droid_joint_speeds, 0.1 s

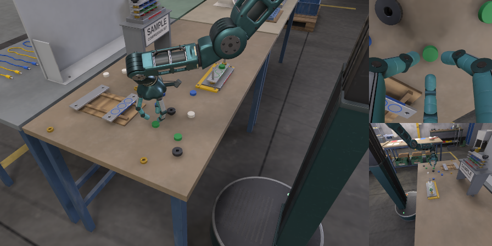R joints -30 29 52 -37 -97 -68, 481 153 853, 0 0 -100, -15 99 0, 36, tips 0 -27 152, 23 13 153, -23 13 153. Torso joints 804. Base. Camera 45 763 1442, 35 -68 -65, -90 -45 -2

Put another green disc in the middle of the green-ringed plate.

[0.02, 0.19, -0.75, 0.01, 0.46, 0.32, 0.78, 0.000, 0.018, -0.008, -0.029, -0.024, 0.000, 0.030, -0.023, 0.000, 0.000, 0.000, 0.000, 0.00]
